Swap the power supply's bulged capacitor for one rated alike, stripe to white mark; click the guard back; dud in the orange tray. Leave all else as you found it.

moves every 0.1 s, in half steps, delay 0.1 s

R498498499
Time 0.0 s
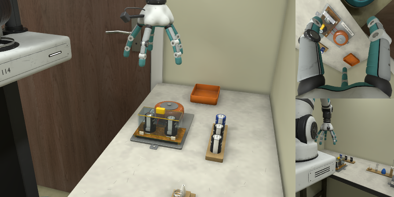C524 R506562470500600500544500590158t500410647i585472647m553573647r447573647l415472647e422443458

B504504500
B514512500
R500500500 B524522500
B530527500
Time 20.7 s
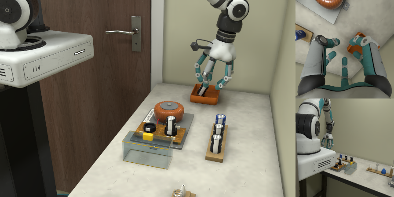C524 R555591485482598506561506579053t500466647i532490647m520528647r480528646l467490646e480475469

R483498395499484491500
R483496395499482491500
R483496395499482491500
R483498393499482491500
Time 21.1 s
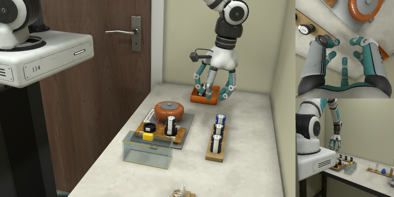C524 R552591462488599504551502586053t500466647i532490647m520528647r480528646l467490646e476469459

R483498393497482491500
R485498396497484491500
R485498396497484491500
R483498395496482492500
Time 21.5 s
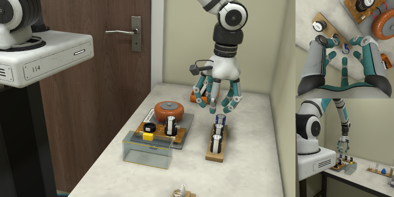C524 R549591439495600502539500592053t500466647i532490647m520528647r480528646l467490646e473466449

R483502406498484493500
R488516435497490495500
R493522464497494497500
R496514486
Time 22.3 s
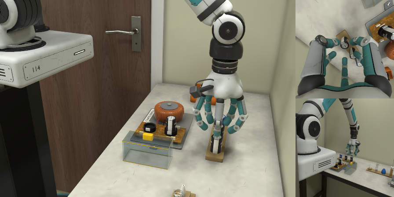C524 R547595418500600500528500596053t500466647i532490647m520528647r480528646l467490646e471466440

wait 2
R498512499t500503500i497501500m498497500r501498500l502501500
R498526499502502501500t500506500i494502500m496495500r503495500l506502500
R499534497502504501500t500509500i491503500m494492500r505493500l509503500
R497534497t500511500i489503500m493491500r507491500l511503500
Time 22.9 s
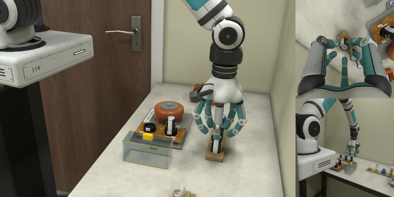C524 R547599418500600500529500596046t500470647i529491647m518525647r481525646l470491647e473468440

R496532499501502498500t500511500i489504500m493490500r507491500l511503500
R498528499t500505500i495502500m496495500r506492500l505501500
R498516499500502500500t500505500i495502500m497495500r503496500l505502500
Rt500504498i494502497m495494496r503495497l505502497
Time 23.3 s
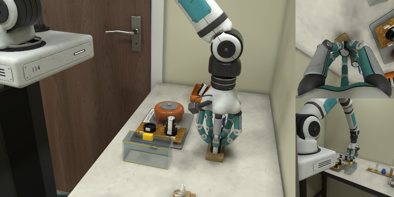C524 R547605418500600501530499595027t500479647i520494647m513517648r487518648l480493647e475471439

Rt500512494i484505491m489486490r509488491l515505492
Rt500517489i476507484m484479483r514481485l522507485
Rt500516491i479506487m485481486r514483487l520506488
Rt500516491i478507486m485480485r515482486l522507487
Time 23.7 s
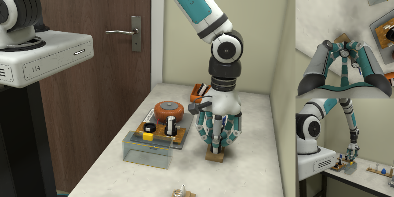C524 R547605418500600500531500595024t500481646i518494646m512516647r487516646l481494646e476472438

R496496499t500518489i476507484m483478482r516480484l524507484
R496484499
R498464499498500499500
R498438499l524507485
R493420502
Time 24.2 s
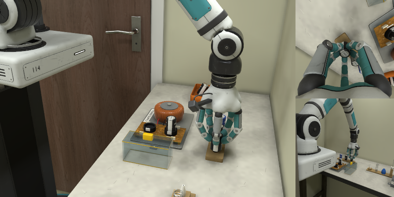C524 R547602418500600500531500595024t500481646i518494646m512516647r488516646l481494646e474470439

R472420514
R449434527
R426460543
R411484550
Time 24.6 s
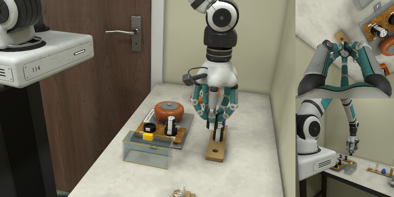C524 R543588420500600499531500595024t500481646i518494646m512516647r488516646l481494646e465459443

R406498555
R406500555
R406498555
R407500551
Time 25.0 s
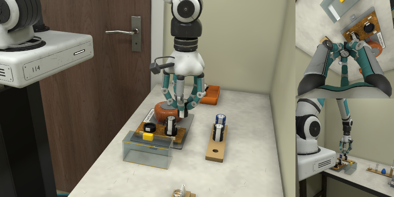C524 R522585433500600499531501595024t500481646i518494646m512516647r488516646l481494646e452449449

R413514546
R425530540
R456544525
R482548509
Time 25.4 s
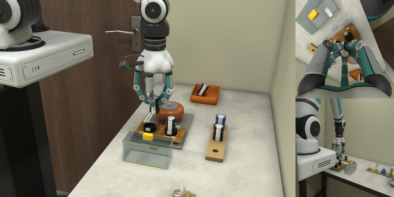C524 R504588443500600499531501595024t500481646i518494646m512516647r488516646l481494646e443444453

R496532501
Rm482479482r517480484l524506485
hold
hold
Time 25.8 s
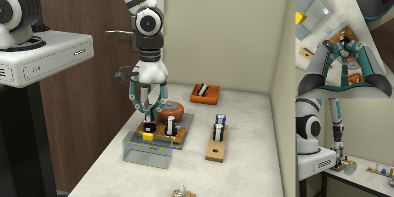C524 R502596445500600500531500595024t500481646i518494646m512516647r488516646l481494646e448447453

hold
hold
R499514502500502500500
R499528502
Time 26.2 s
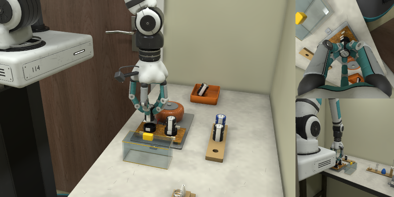C524 R502596445500600500531500595024t500481646i518494646m512516647r488516646l481494646e448447453

R499528502503502499500
R498522499
R498518499
R498516499
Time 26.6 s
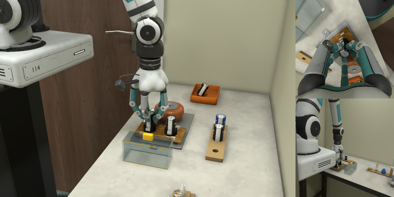C524 R502602445500600501532499595024t500481646i518494646m512516646r488516646l481494646e453449452

R498520499
R498522499i476508484m484478483r516479484l524508484
R498518499
hold
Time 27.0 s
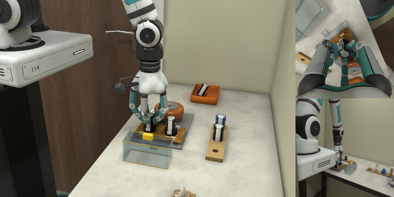C524 R502603445500600501532499595024t500481646i518494646m512515646r488516646l482494645e455450452

hold
R498512499499500502500t500509495i487504493m491488493r508489493l513504493
R498508499t500500501i499500500m500499500r500499500l501500500
R498504499500500500500t500499500i501500500m500501500r500501500l499500500
R498500499r500501500
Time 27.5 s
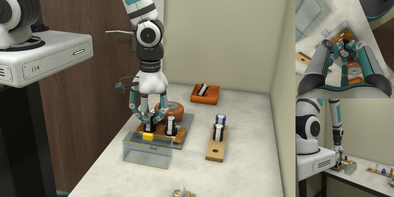C524 R502603445500600500532500595025t500480646i519494646m513516646r488516646l481494646e455450452

R498500499t500500499m500500499r500501500
Rt500499500i500500499m500501500r499501500l499500500
Rt500496500i504499500m502504500r497504500l495499500
Rt500490500i510497500m505509500r494508500l490497500
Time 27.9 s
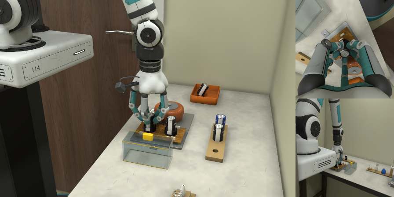C524 R502603445500600500532500595029t500478646i520493646m514517646r486518646l479493646e454450452

Rt500490500i512496500m505509500r495507500
R496490499t500493500i508498501m504506500l494498501
R496466499i503499501
R497442495m500501500
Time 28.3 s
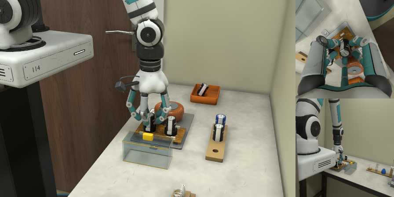C524 R502602445500600500532500595048t500468646i531490646m519525646r481525646l470491646e454450452

R497430484
R495434465500498500500
R494460430
R495484403
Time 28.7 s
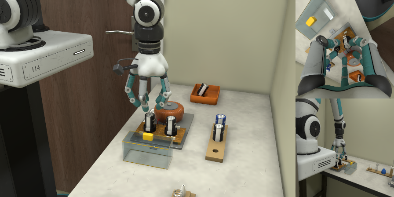C524 R502588440501600500531500595048t500468646i531490647m519526646r481525646l470491647e442444452

R494496392
R492500398
R492500417
R495500441498498499500
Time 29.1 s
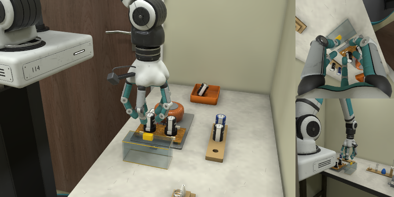C524 R501587418500600501531499595048t500468646i530490647m519526646r481525646l470491647e442445444

R494500473
R496498492
hold
hold
